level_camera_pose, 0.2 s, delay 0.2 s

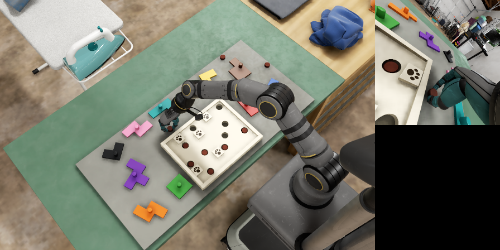R -107 1297 665, 0 100 0, -93 0 -37, 9, tips 13 23 104, 13 52 105, 5 37 58. Base. Camera 1323, -3 89 46, 100 3 0
R473824416500600500407500463009t500500500i500500500m500500500 B500500500

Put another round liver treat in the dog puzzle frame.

R476816416500600500407500463000t501510498i501489497m500500496
